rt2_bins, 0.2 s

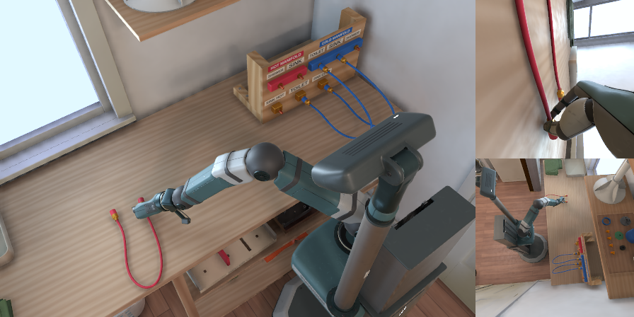R 602 470 14, 67 -3 -74, 15 98 10, 0, tips 15 36 124, 16 58 125, 6 44 72. Base. Camera -252 579 1273, 53 -31 -79, -57 -82 -5

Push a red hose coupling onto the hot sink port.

0 128 126 133 128 128 128 255 126 119 134 126 136 134 128 128 126 128 128 128
